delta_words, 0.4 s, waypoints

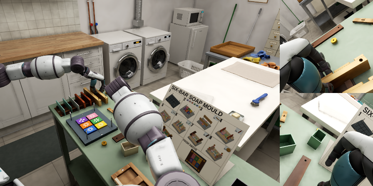R 2 594 732, 0 100 0, 75 0 66, 26, tips 21 26 153, 22 90 155, 8 54 93. L -262 676 1125, 0 100 0, -75 0 -66, 14, tips 21 -40 153, 33 -74 154, 9 -74 155. Base. Camera 728, 2 52 86, 100 -4 0

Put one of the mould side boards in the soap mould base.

R right 1 tipaway 0 open 1t500500500i500500500m500500500 L left 3 up 66 near 30 close 14t501485496i500508498m499508497 B500500500
